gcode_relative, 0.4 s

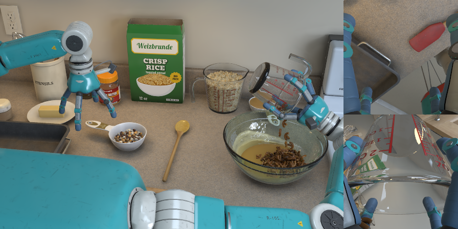R 476 -485 263, 34 83 44, 73 -53 43, 105, tips 0 -62 123, 60 0 124, 0 57 122, -59 0 121. L 418 22 184, 0 0 -100, 0 -100 0, 126, tips 0 73 123, 73 0 123, 0 -73 123, -73 0 123. Camera -552 -389 811, 83 15 -53, 17 -99 -2

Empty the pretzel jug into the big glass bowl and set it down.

T1 G91 G1 X0.0 Y0.0 Z0.0 A0.0 B0.0 C0.0 S90.1
